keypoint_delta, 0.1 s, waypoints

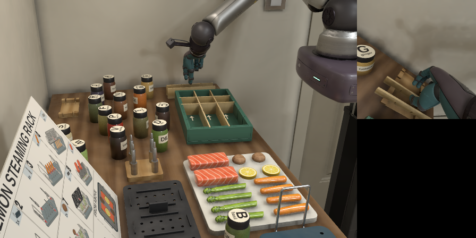R 43 481 1380, -1 100 7, -17 -8 98, 25, tips 15 27 124, 23 66 125, 7 67 125, -10 40 66, -21 39 59. Base. Camera 1408, 0 43 90, 100 -1 0

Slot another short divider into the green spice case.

R500515499499500508502501491t500504500i500496500m500495500r500500500l499500500 B500500500
